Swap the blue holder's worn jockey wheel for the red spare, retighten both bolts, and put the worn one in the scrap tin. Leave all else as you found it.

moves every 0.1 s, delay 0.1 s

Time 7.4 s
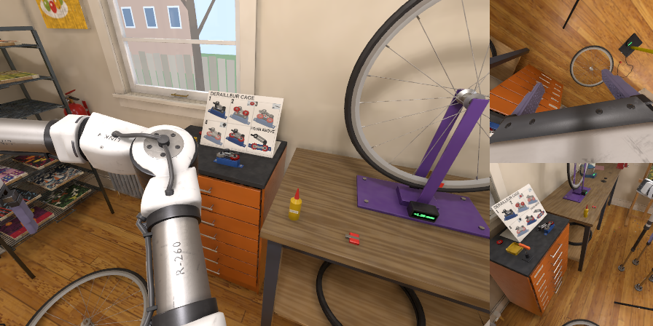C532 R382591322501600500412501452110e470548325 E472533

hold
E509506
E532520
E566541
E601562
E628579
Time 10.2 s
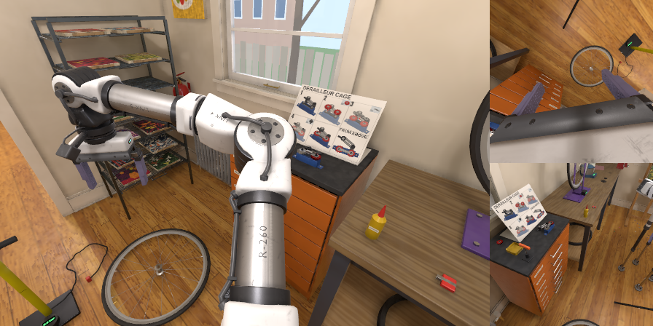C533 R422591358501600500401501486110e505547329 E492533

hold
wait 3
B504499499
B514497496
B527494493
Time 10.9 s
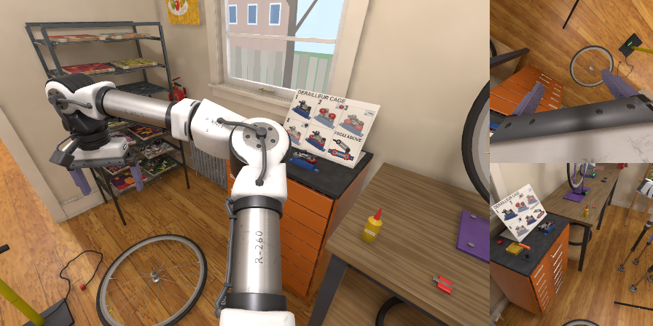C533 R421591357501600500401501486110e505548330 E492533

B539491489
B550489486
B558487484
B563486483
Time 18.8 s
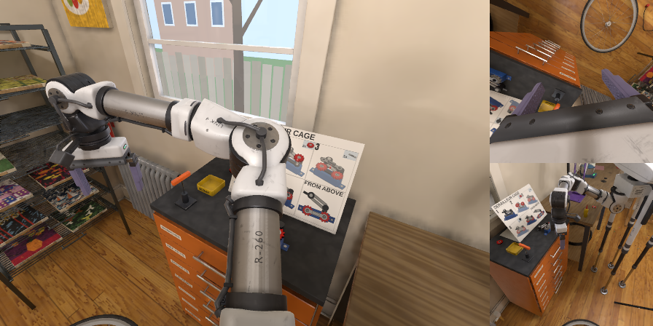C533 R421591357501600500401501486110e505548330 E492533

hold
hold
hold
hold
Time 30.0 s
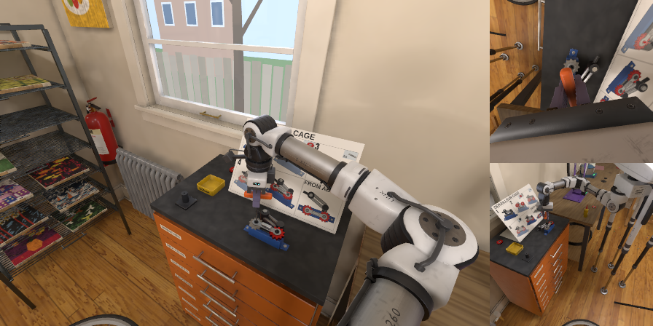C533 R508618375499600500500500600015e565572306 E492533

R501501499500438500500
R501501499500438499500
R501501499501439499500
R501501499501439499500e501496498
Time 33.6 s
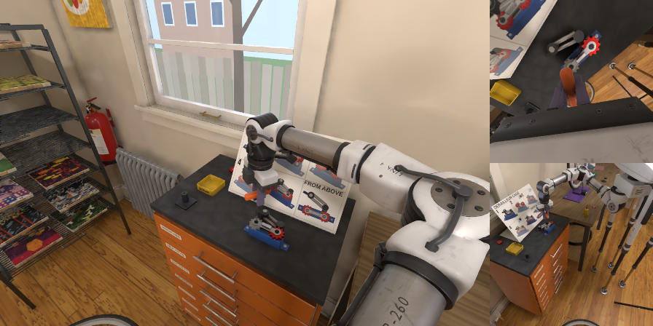C533 R510617375499600500542500409015e563554302 E492533

hold
R499503501499500500500
hold
hold
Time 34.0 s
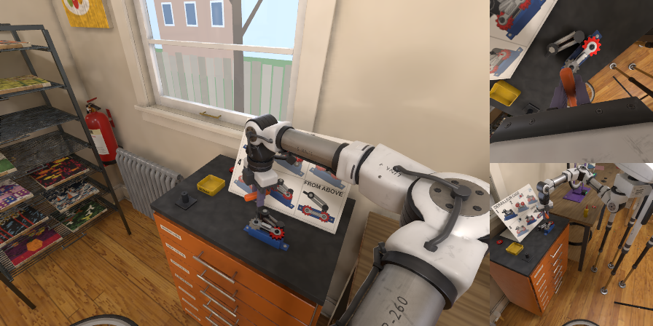C533 R509617375500600500542500409015e562554302 E492533

R499498500
R498493499
R498491499
R498492498501500500500
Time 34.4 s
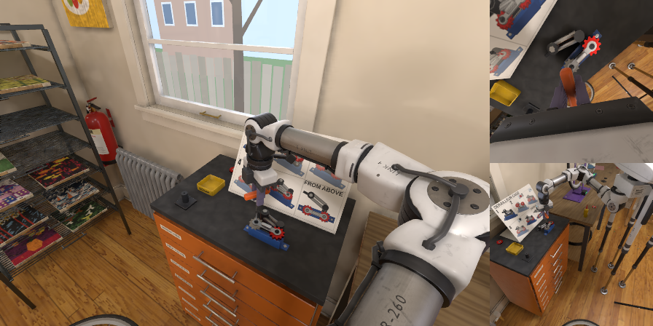C533 R509616375500600499542500409015e562554302 E492533

hold
R499498499
hold
R500500500
hold
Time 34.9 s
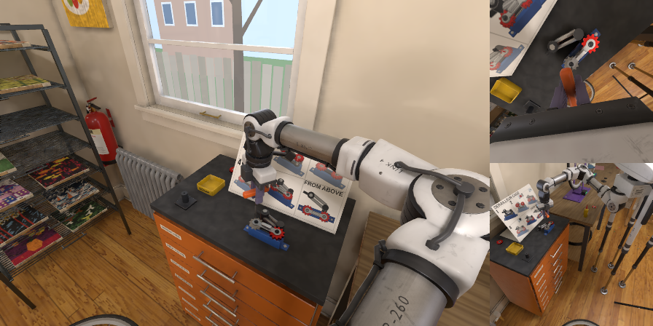C533 R508614374500600500542500409015e562553302 E492533

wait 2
R502505501500502500500e501506502
R503510502499504500500
R503511502
R501508501
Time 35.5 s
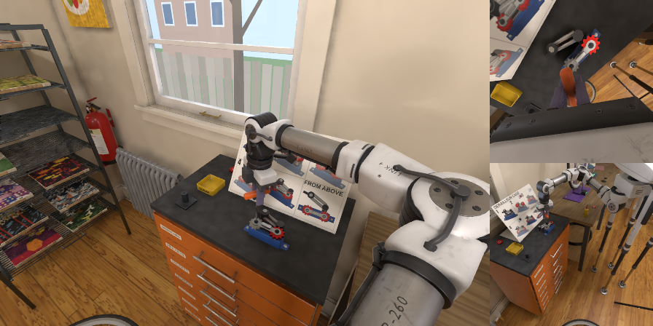C533 R509617375500600499538500408015e562555302 E492533

R500504500
R500502500
hold
hold
R499502501500476499500
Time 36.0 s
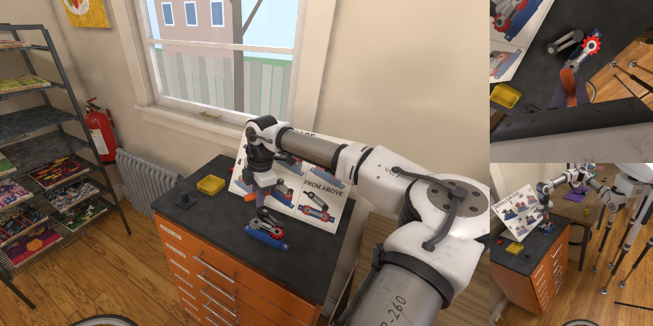C533 R509618375499600499539500408015e563555303 E492533

R499501500501452499500
R500501500501439500500
R500501501500438500500
R500501501500438500500
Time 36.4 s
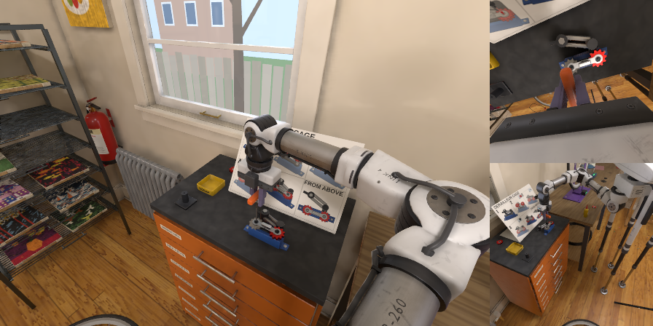C533 R509618375500600500586500449015e564558303 E492533

R499501500500439499500
R499501499501439499500
R499501500500438499500
R500501499500438500500
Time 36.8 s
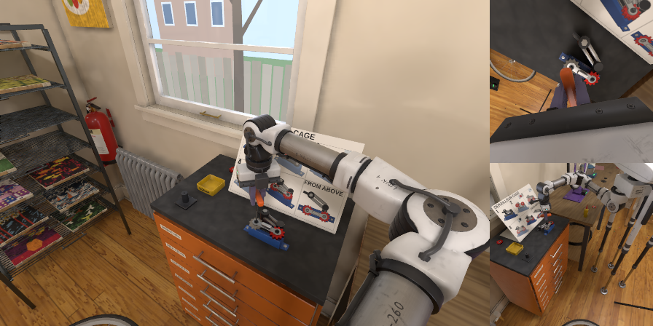C533 R508618375500600500594500533015e564563304 E492533

R500501499500439500500
R500501499500439500500
R500501499500438499500
R500501499500438499500
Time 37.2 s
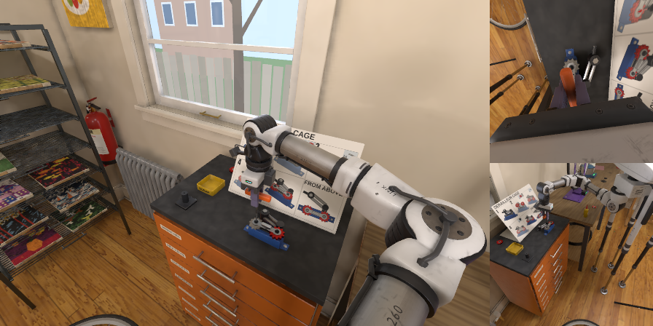C533 R508618375499600500536500593015e565567305 E492533

R500501499500439499500
R501501499500439499500
R501501499500438499500
R501501499500438499500
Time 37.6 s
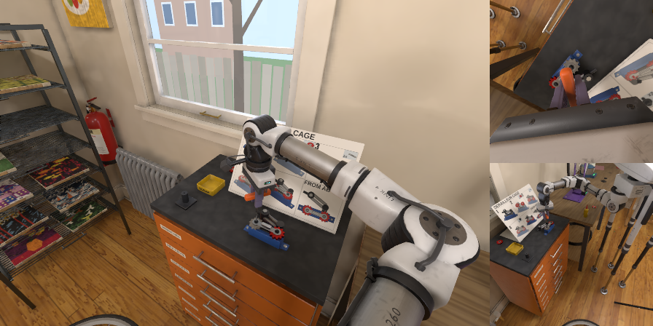C533 R508618375500600500442500582015e565572306 E492533

R501501499500439499500
R501501500500439499500
R502500500500443500500
R502498500500466500500
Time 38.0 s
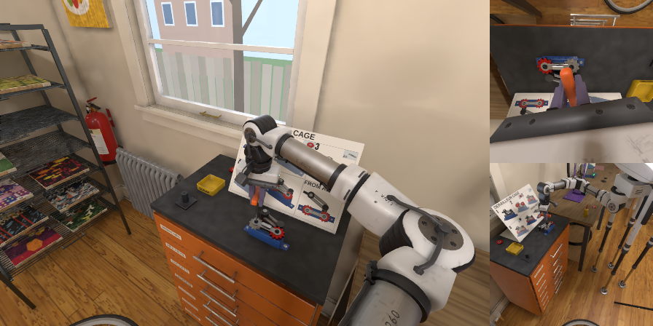C533 R508618374500600500402500520015e565574306 E492533

R501494500500495500500e500489498
R500493500500527499500e498479498
R499492500500548499500e498478497
R498496500500558500500
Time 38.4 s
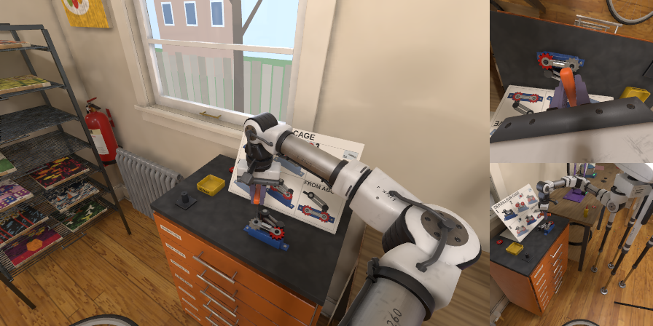C533 R509616374500600500406500535015e565569305 E492533

R499497501500560501500
R500497501500560501500
R499497501500560500500
R499497501500560500500
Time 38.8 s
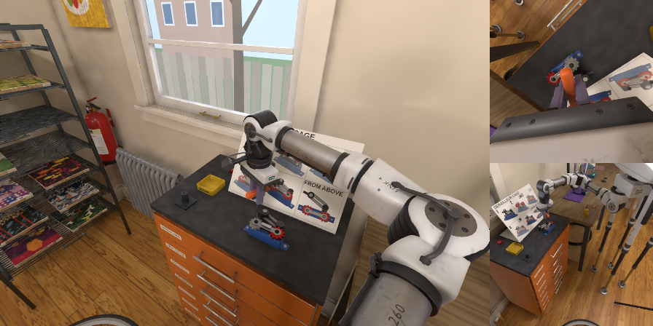C533 R508615375500600500455500589015e565565304 E492533

R499497501500560500500
R501498501500560501500e499495499
R501499501500560501500
R500500501500560500500
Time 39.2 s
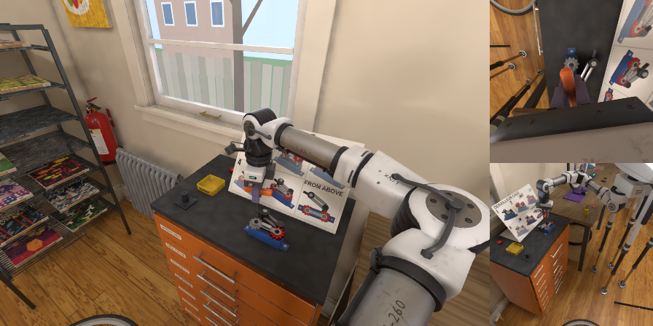C533 R508614375500600500537500593015e564560304 E492533

R500500500500561500500
R500500500500561500500
R502499500500560501500
R502500500500560501500e498494499
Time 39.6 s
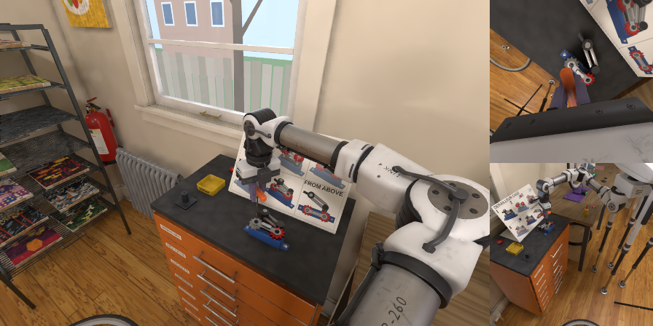C533 R508614375500600500595500532015e563556303 E492533

R501500501499560500500e502508502
R500500501499560500500
R501500500500560500500e499496499
R502500499500561500500e502501498
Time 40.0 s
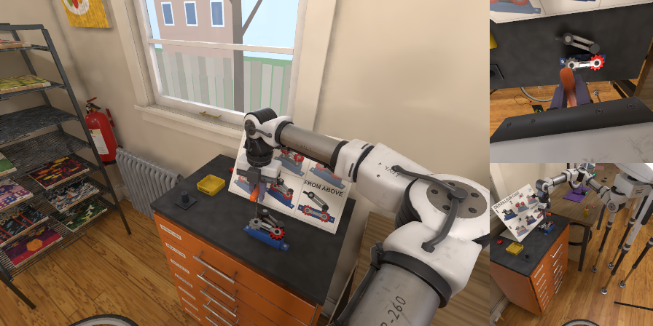C533 R509614375500600499587500450015e562556303 E492533

R501499498500557500500e502504500
R500500499500537500500
hold
hold
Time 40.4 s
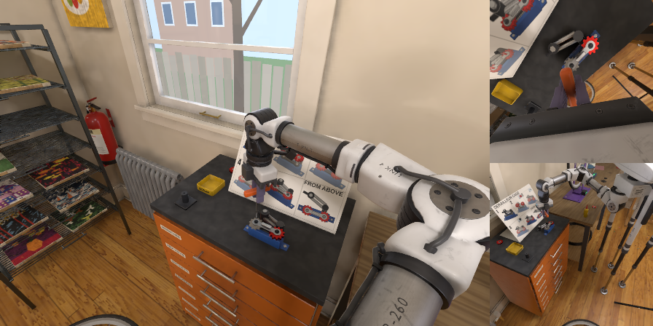C533 R509614375500600500539500408015e563555302 E492533

hold
R500505500
R500510500
R500511500500501500500
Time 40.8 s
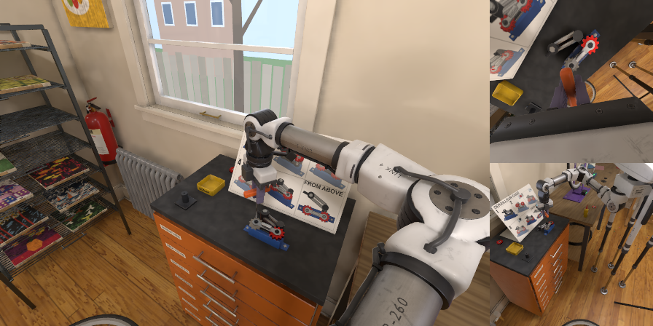C533 R509616375500600500539500408015e563556303 E492533

R500508500
R500505500
hold
hold
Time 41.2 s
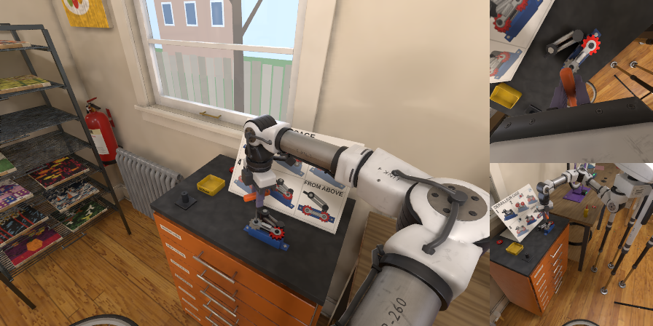C533 R509618375500600500538500408015e563557303 E492533

R501501500500476500500
R501501501500451500500
R500501501500439500500
R499501501500439499500
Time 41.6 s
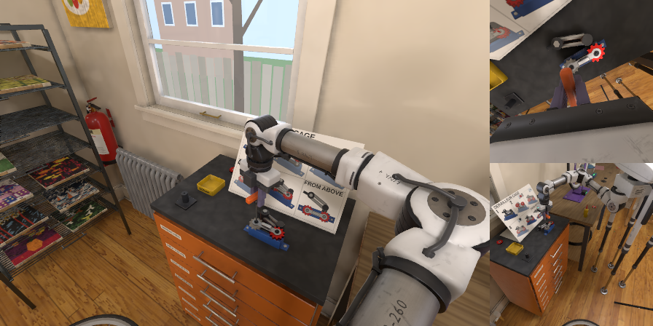C533 R509618375499600500580500440015e564561303 E492533

R499501501500439499500
R499501500500438499500
R500501500500438500500
R500501500500438500500
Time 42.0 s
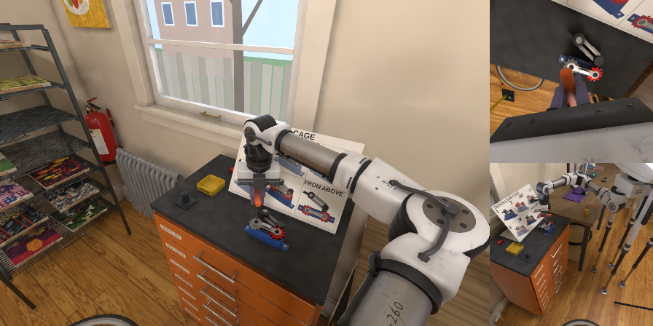C533 R509618375500600500597500522015e564565305 E492533

R500501499500438500500
R499501499500438499500
R500501499500438499500
R500501499500438499500
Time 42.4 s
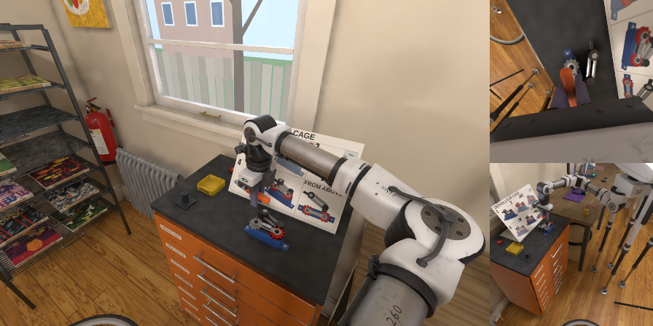C533 R508618375500600500555500583015e565568305 E492533

R501501499500438500500
R501501499500438499500
R501501499500439499500e501510501
R501501499500439499500
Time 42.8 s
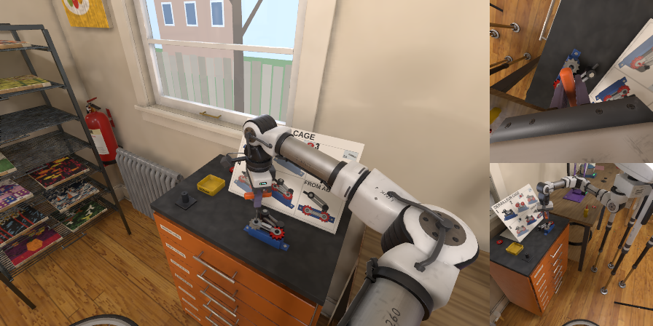C533 R508618375500600500462500592015e565572306 E492533

R501501499500438499500
R502501499500438499500
R502501499500438499500e501501499
R502500500500443499500e501491497
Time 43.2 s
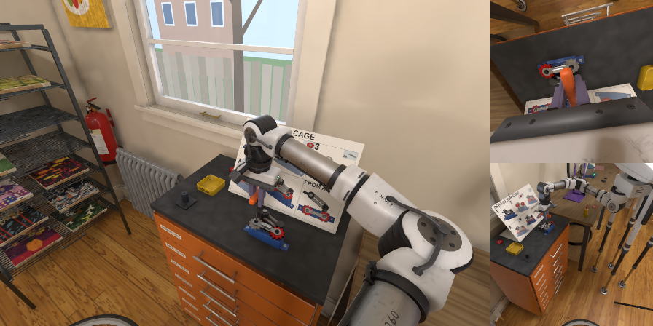C533 R508618374500600500408500540015e565574306 E492533

R501497500500466499500
R501494500500495499500
R500494500500527499500
R500495500500548500500
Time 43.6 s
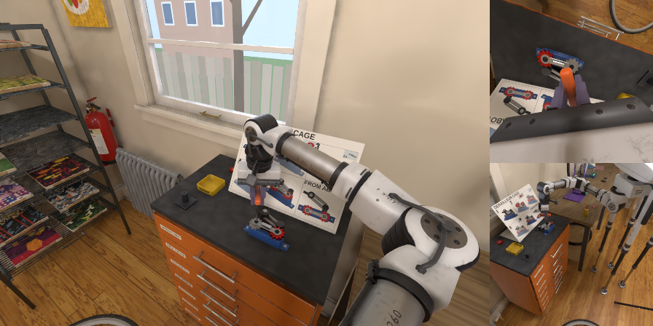C533 R509617374500600500400500508015e566572305 E492533

R498499500500558500500
R499500501500560500500
R499500501500560501500
R500499501500560501500
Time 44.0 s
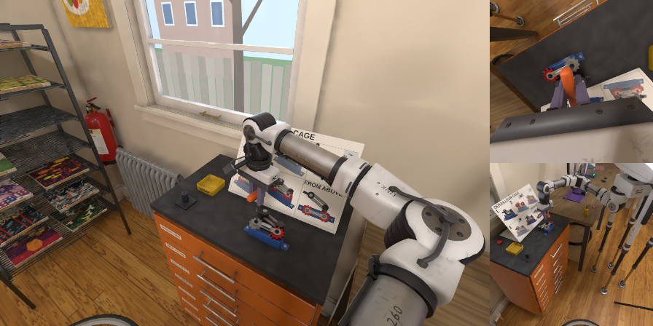C533 R508616374501600500437501578015e565568305 E492533

R500500501500560501500
R499500501500560500500
R500500501500561500500
R500500501500561500500e499494499
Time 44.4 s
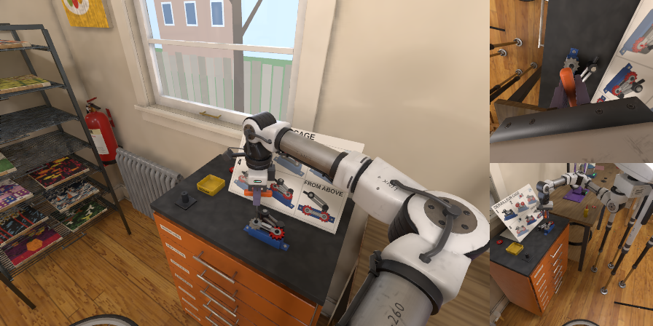C533 R508616375500600500517500599015e564564304 E492533

R501500501500560501500
R501500501500560501500
R501500501500560500500
R501499500500560500500
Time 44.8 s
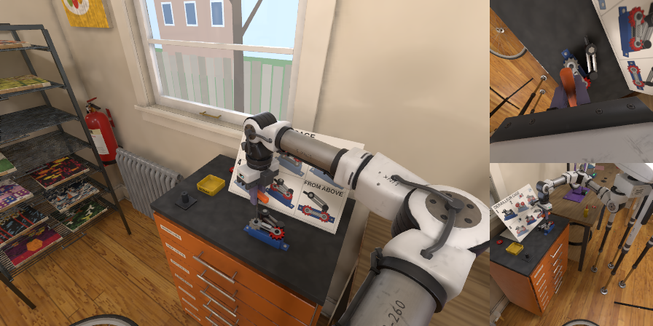C533 R509616375500600500591500542015e563559304 E492533

R500499500500560500500
R501500500500561500500
R501500499500561501500e498494499
R502500499500560501500e502505500
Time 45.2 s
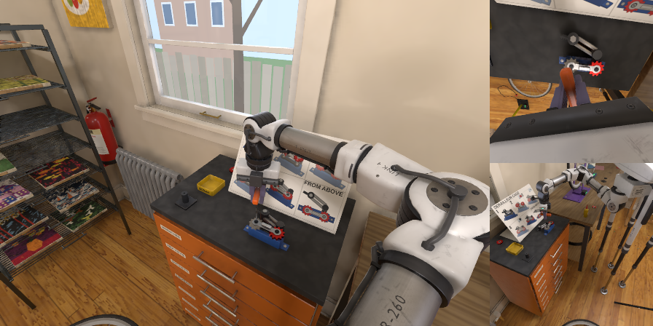C533 R509616375500600500591500459015e562554302 E492533

R502500500499560501500e503508501
R501501500499556500500
R500503499500537500500
R500506499
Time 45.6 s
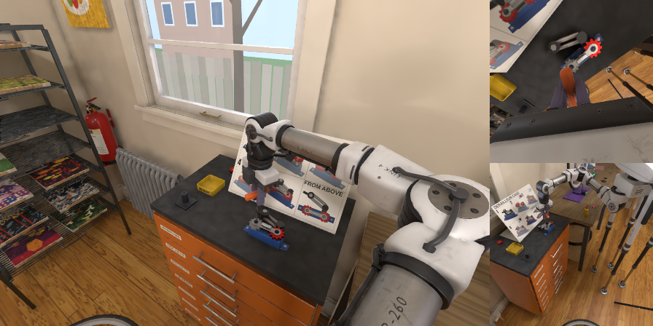C533 R509617375500600499544500410015e563556303 E492533

R500505500500503500500
hold
hold
hold
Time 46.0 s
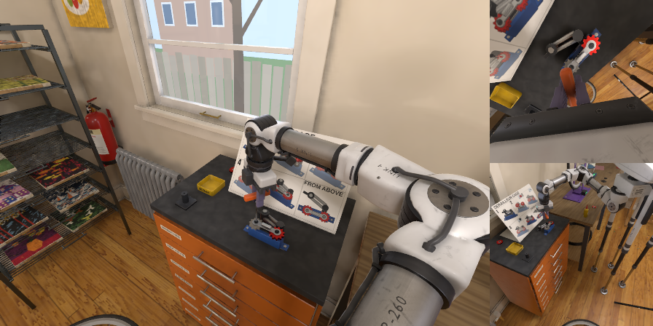C533 R509618375500600500538500408015e563555302 E492533

R501501501500476500500
R500501501500451500500
R499501501500439499500
R499501500501439499500
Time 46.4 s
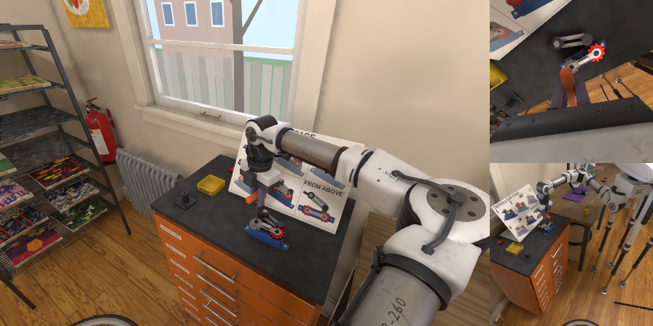C533 R509618375499600499574500432015e563557303 E492533

R500501501500439500500
R500501500500438500500
R499501500500438499500e502515503
R499500499501438499500
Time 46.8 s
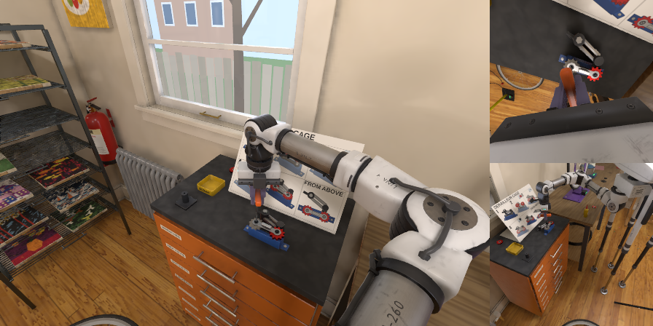C533 R509618375500600500597500523015e564564305 E492533

R500500499500438500500
R500501499500439500500
R500501499500439499500
R500501499500439499500
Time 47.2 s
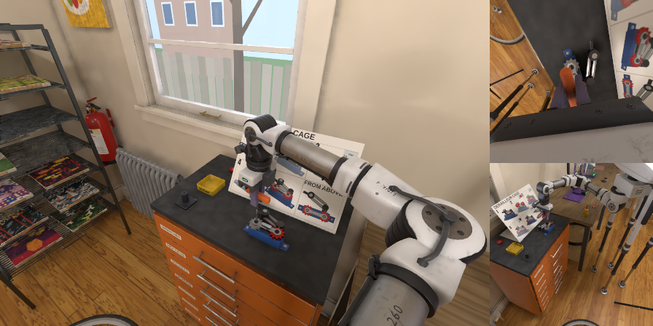C533 R508618375499600500555500584015e565567305 E492533

R500500498500439499500
R501500498500439499500
R501500498500438499500
R501500499499438499500
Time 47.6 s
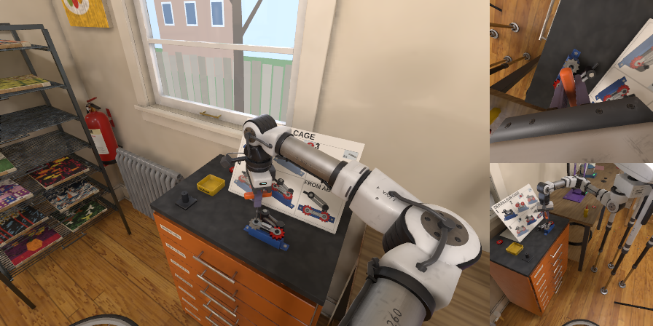C533 R508618375499600500472499596015e565571305 E492533

R501500500499439499500
R502500499500439499500
R501500499500439499500
R502500500500443499500
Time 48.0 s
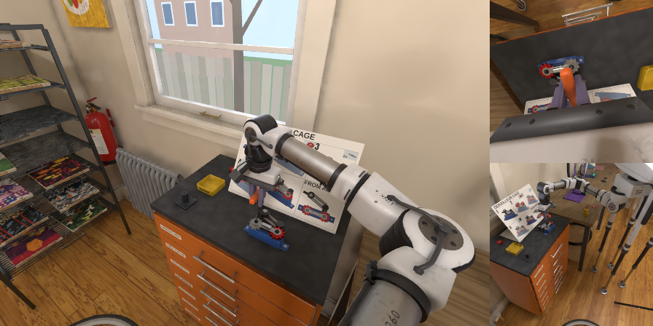C533 R508618374499600500408499540015e565574306 E492533

R501497500500466499500
R501494500500495500500e499488499
R500493500500527499500e499480497
R499495500500548499500e498481498
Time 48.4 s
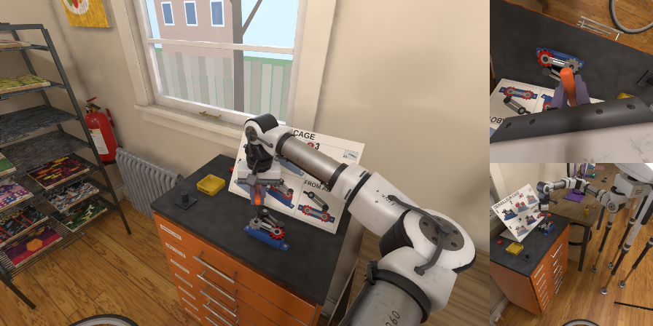C533 R509616374500600500401500516015e565571306 E492533

R498500500500558500500e499486497
R499501501500560501500
R500500501500560501500
R500499501500560501500
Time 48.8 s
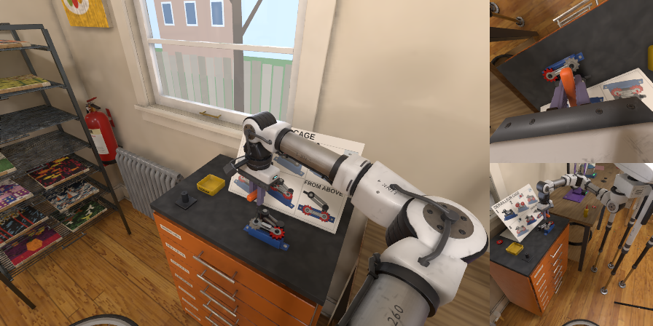C533 R508616374500600500437500578015e565566305 E492533

R499499501500560500500
R499500501500561500500
R500500501500561500500e499496500
R501500501500560501500
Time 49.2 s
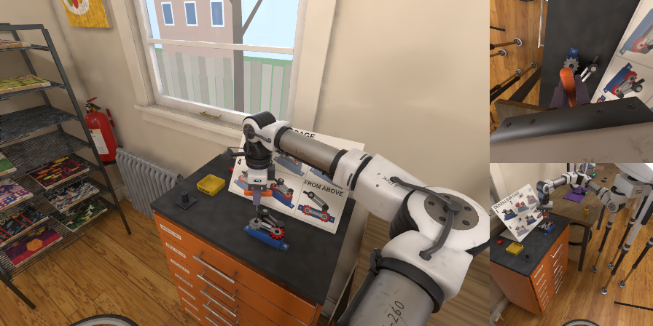C533 R508616375500600500517500598015e564562304 E492533

R501500501500560501500
R501500500500560500500
R501499500500560500500
R500500500500560500500
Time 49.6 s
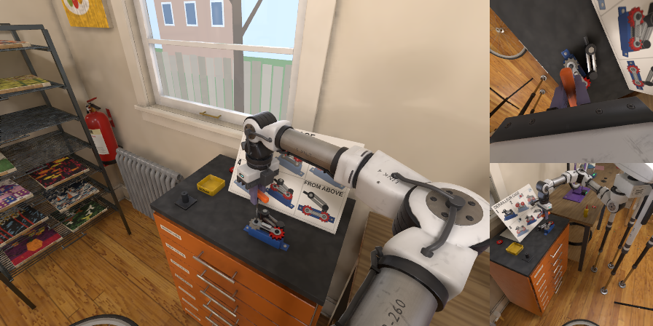C533 R509616375500600500585500552015e564559304 E492533

R501500501500561500500
R501500500500561500500e498494499
R502499500500560501500e501502500
R501500499500560501500e502506501
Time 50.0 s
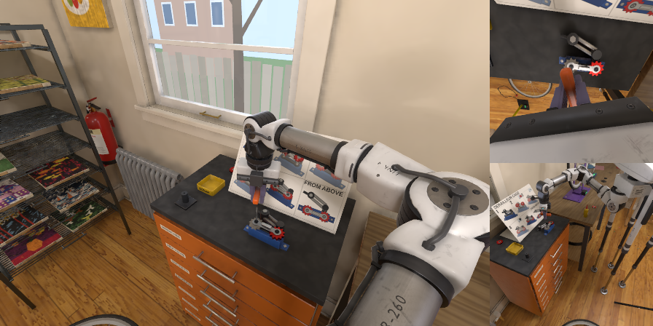C533 R509616375500600500595500469015e562554303 E492533

R501500500499560500500
R500501500499556500500e499498500
R500503499500537500500e502505500
R500506499e505513501
